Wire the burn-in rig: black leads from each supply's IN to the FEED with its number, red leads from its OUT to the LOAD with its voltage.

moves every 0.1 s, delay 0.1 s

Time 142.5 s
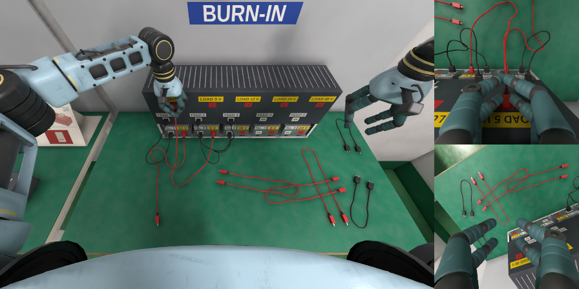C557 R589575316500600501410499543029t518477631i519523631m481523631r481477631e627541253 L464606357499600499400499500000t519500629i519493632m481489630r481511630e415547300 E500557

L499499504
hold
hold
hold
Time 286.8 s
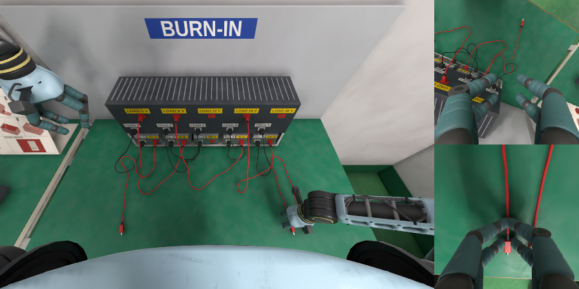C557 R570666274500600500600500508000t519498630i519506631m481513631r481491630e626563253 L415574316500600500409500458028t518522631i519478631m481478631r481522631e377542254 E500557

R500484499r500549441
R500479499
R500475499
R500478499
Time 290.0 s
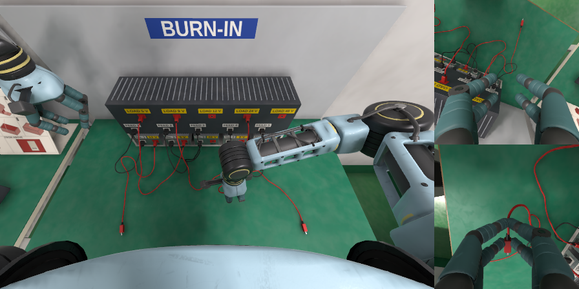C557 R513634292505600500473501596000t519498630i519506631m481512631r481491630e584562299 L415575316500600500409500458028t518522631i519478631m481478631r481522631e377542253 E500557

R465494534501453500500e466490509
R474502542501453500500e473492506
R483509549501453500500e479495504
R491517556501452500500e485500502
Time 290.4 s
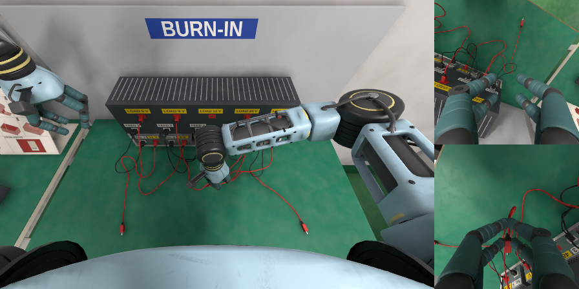C557 R500631303505600502427502569000t519498630i519506631m481513631r481491630e572559303 L415575316500600500409500458028t518522631i519478631m481478631r481522631e377542253 E500557

R497523561502453500500e486505501
R501530564502456500500e487511499
R502536564502461500500e482516498
R503542557502473500500
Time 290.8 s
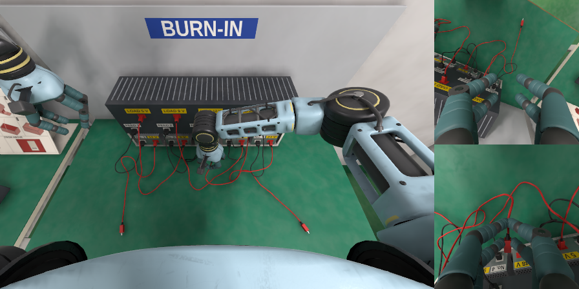C557 R497638322503600505403502523000t519498630i519506631m481513631r481491630e567559303 L415575316500600500409500458028t518522631i519478631m481478631r481522631e377542253 E500557

R503545547
R503542533
R503535520
R503523510
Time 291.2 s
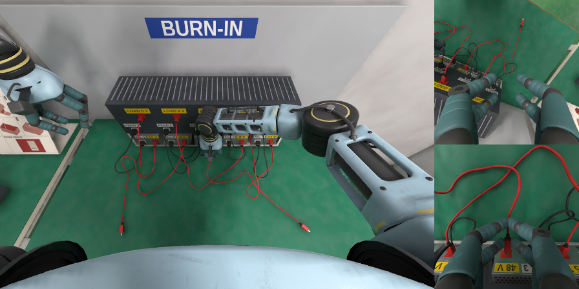C557 R497651338502600506400502499000t519498630i519506631m481512631r481491630e559567302 L415574316500600500409500458028t518522631i519478631m481478631r481522631e377542253 E500557

hold
hold
R502501499
hold
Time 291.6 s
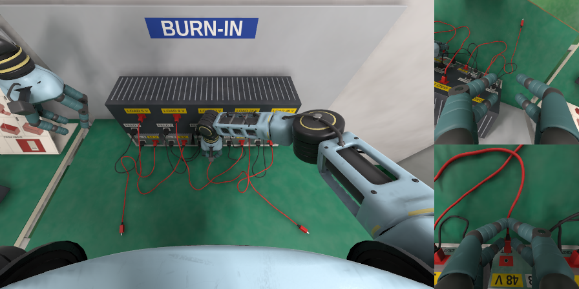C557 R498657341502600507400502499000t519498630i519506631m481512631r481491630e556570300 L415574316500600500409500458028t518522631i519478631m481478631r481522631e377542253 E500557

hold
hold
hold
R502499499
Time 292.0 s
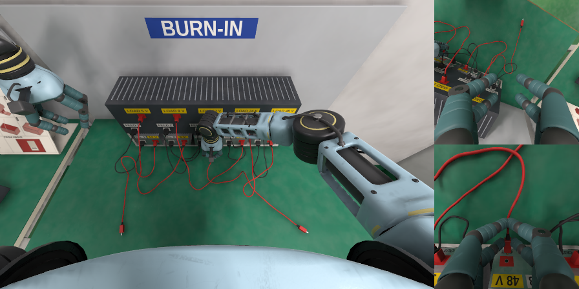C557 R498657341502600507400502499000t519498630i519506631m481512631r481491630e556571300 L415574316500600500409500458028t518522631i519478631m481478631r481522631e377542253 E500557

hold
hold
hold
hold
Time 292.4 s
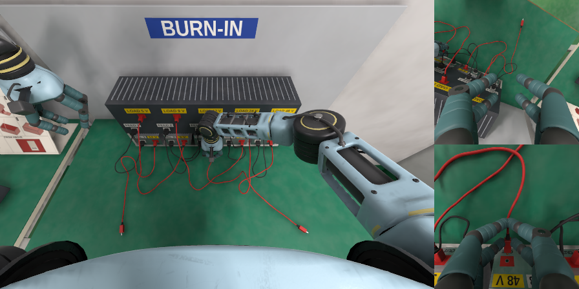C557 R498657341502600507400502499000t519498630i519506631m481512631r481491630e556570300 L415574316500600500409500458028t518522631i519478631m481478631r481522631e377542253 E500557

hold
hold
hold
hold
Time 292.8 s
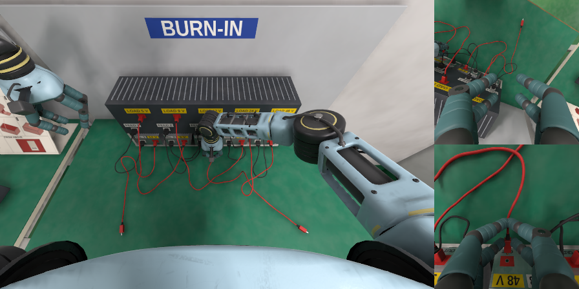C557 R498657341502600507400502499000t519498630i519506631m481512631r481491630e556570300 L415574316500600500409500458028t518522631i519478631m481478631r481522631e377542253 E500557

hold
hold
hold
hold
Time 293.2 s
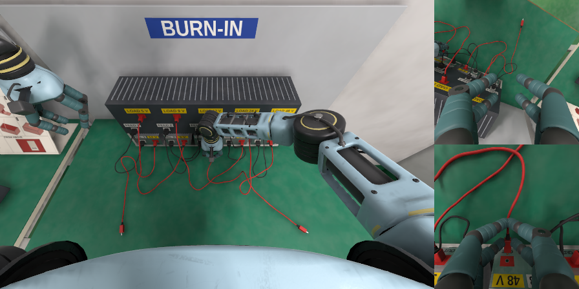C557 R498657341502600507400502499000t519498630i519506631m481512631r481491630e556570300 L415574316500600500409500458028t518522631i519478631m481478631r481522631e377542253 E500557

hold
hold
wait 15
R501499500
R501500502499500501500
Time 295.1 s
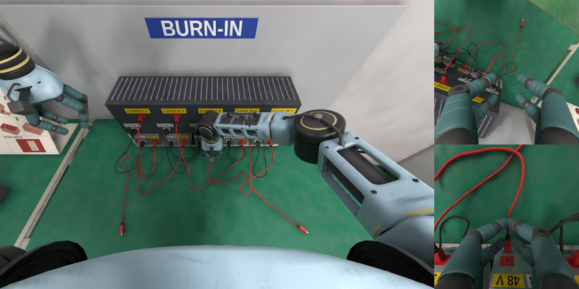C557 R498657341502600507400502499000t519498630i519506631m481512631r481491630e556570300 L415574316500600500409500458028t518522631i519478631m481478631r481522631e377542253 E500557

R501500505498500501500
R502500508
R502499509
R501499509
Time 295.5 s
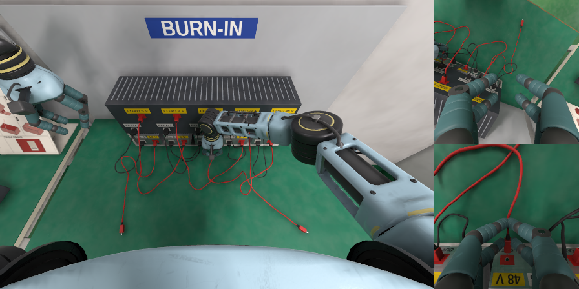C557 R498658343501600505400501499000t519498630i519506631m481512631r481491630e555571300 L415574316500600500409500458028t518522631i519478631m481478631r481522631e377542253 E500557

R501499508500500500500
R501500507
R501500506
R501499506501500500500
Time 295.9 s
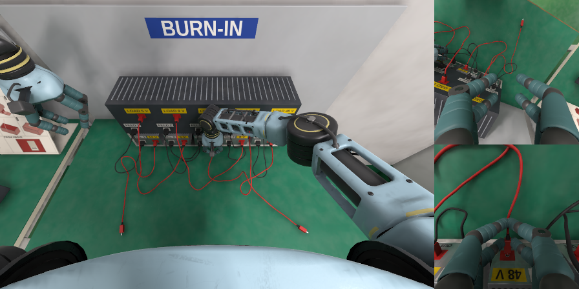C557 R498658346501600505400501499000t519498630i519506631m481512631r481491630e553572300 L415574316500600500409500458028t518522631i519478631m481478631r481522631e377542253 E500557

R501498507502500500500
R501498509504500500500
R501498510505500500500
R501498512505500500500
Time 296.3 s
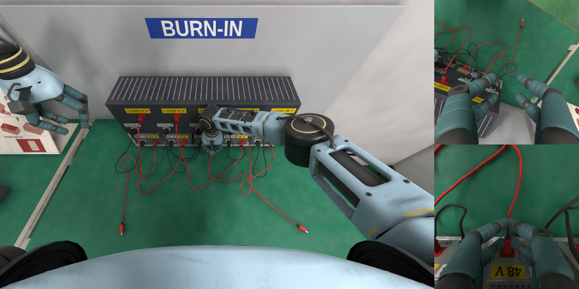C557 R498658349502600507400502499000t519498630i519506631m481512631r481491630e551572300 L415574316500600500409500458028t518522631i519478631m481478631r481522631e377542254 E500557

R501498513505500501500
R501499512504500501500
R501499509
R501499507
